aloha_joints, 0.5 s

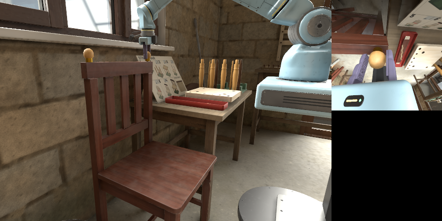R joints -16 56 -27 64 -2 74 132, 720 22 904, 4 -8 -100, 32 -94 9, 43. Torso joints 483. Camera 115 872 892, 49 -83 -25, -86 -51 1
[-0.273, 0.969, -0.463, 1.111, -0.030, 1.296, 2.308, 0.59, 0.483]

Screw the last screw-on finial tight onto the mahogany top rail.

[-0.127, 0.939, -0.134, 1.095, -0.231, 1.201, 1.391, 0.59, 0.483]
